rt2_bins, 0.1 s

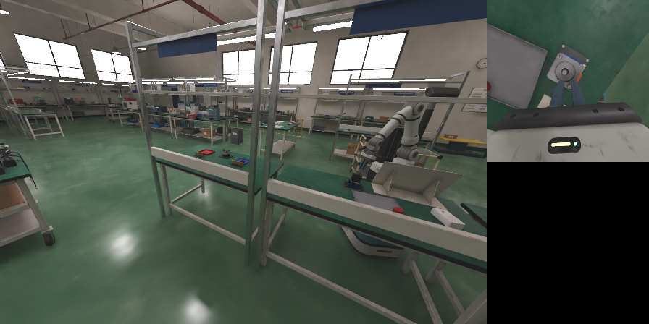R 209 -431 976, 6 -22 -97, -98 -18 -2, 14. Base. Camera 1557 -1317 1492, -93 -8 -37, -10 99 3

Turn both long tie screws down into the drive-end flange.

0 128 126 128 131 128 114 223 128 128 128
